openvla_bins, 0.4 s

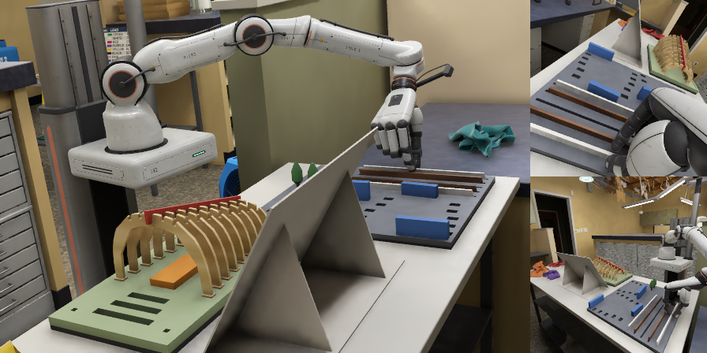R 377 -34 1713, 25 96 15, -59 27 -76, 0, tips 21 52 177, 23 81 178, 9 62 106, -14 57 94, -31 56 84. Base. Camera 575, -10 -95 -31

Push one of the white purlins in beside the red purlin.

128 133 129 128 128 128 0 128 128 128 128 128 128 128 128 128 128 128 128 128 128 128 128 128 128
